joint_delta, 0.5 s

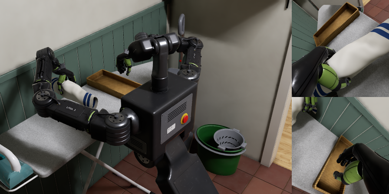R joints 95 62 -71 129 75 -89 60, 423 -211 1059, -1 1 -100, 100 9 0, 22, tips 15 28 125, 21 66 125, 4 65 125, -13 66 122, -27 68 109. L joints 93 19 -76 60 105 -85 -47, 561 59 1022, -1 17 -99, -1 99 17, 55, tips 21 -16 124, 19 -88 126, 3 -84 126, -13 -85 122, -28 -87 110. Torso joints 387. Base. Camera -701 904 1947, 55 -63 -55, -75 -66 0

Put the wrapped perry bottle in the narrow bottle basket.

R500501500501500500500501t500499500l500500500 L502497501495501497499485t499456484i501518499m501521496r501505500l500498499 B500500500
